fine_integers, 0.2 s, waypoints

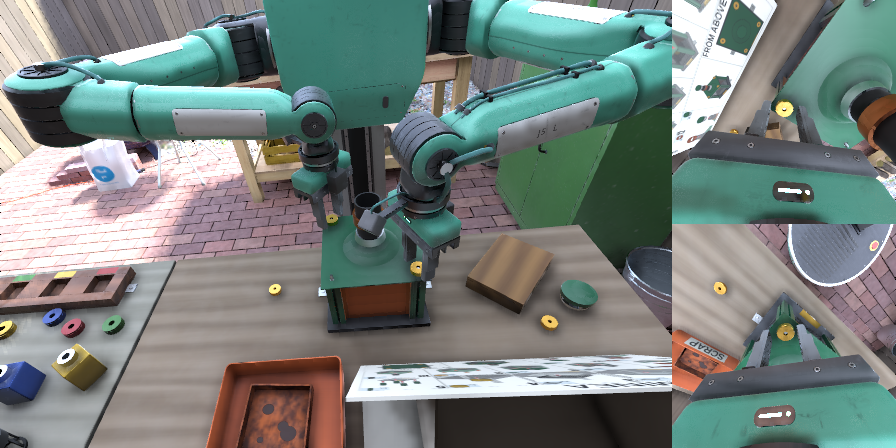R 405 -69 974, 0 0 -100, -77 64 0, 38. L 548 79 975, 0 0 -100, -90 -43 0, 38. Base. Camera 912 -6 1392, -75 -8 -65, 0 99 -12
40462,-6911,97353,-13342,28439,16,3830,54816,7858,97461,-26526,16832,52,3847,0,0,0

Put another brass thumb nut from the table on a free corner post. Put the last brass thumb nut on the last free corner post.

40921,-8202,99081,-14331,27964,24,3830,55060,9363,99075,-27102,15899,66,3847,7,-6,-2
